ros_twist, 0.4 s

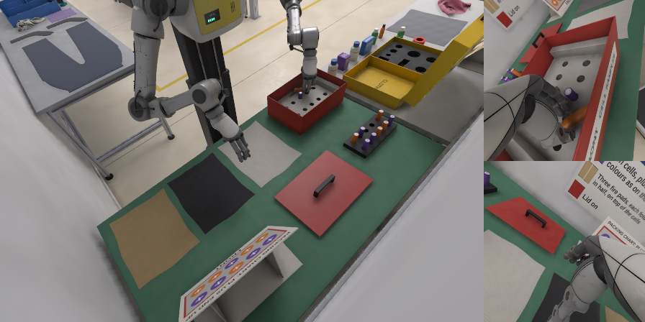R 489 -272 1004, 0 0 -100, 100 1 0, 104, tips 9 -10 133, 25 112 135, 7 113 135, -11 113 131. L 353 289 898, -9 7 -99, -75 65 11, 30, tips 15 -27 134, 26 -74 135, 7 -74 135, -11 -44 71. Base. Camera 1033 -598 1727, -52 33 -79, 65 76 -11

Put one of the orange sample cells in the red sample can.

right_twist: {linear: {x: 0.000, y: 0.000, z: 0.000}, angular: {x: 0.00, y: 0.00, z: 0.00}}
right_gripper: {position: 0.104}
right_thumb: {thumb_x: 0.000, thumb_y: 0.000, thumb_z: 0.000}
right_index: {index_x: 0.000, index_y: 0.000, index_z: 0.000}
right_middle: {middle_x: 0.000, middle_y: 0.000, middle_z: 0.000}
right_ring: {ring_x: 0.000, ring_y: 0.000, ring_z: 0.000}
left_twist: {linear: {x: 0.000, y: -0.001, z: -0.026}, angular: {x: 0.00, y: 0.00, z: 0.00}}
left_gripper: {position: 0.030}
left_thumb: {thumb_x: 0.000, thumb_y: 0.000, thumb_z: 0.000}
left_index: {index_x: 0.000, index_y: 0.000, index_z: 0.000}
left_middle: {middle_x: 0.000, middle_y: 0.000, middle_z: 0.000}
left_ring: {ring_x: 0.000, ring_y: 0.000, ring_z: 0.000}
cmd_vel: {linear: {x: 0.000, y: 0.000}, angular: {z: 0.000}}
